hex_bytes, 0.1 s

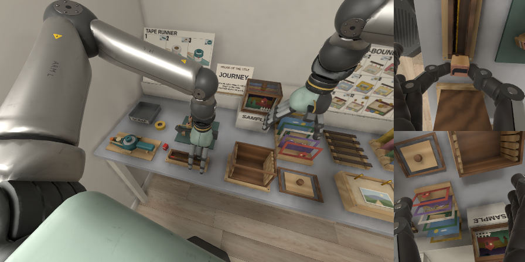R 298 357 330, 0 100 0, -91 0 41, 126, tips 0 -75 145, 23 74 147, 0 74 147, -23 74 147. L 19 511 349, 0 100 2, 28 -2 96, 17, tips 0 18 144, 23 -78 145, 0 -16 146, -23 -84 143. Base. Camera 615, 0 75 67, 100 0 0

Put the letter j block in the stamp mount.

800800800800800800000800800800800800800800800800800800800800800800800800800FBA80080080080080080080080080080080880D800800800
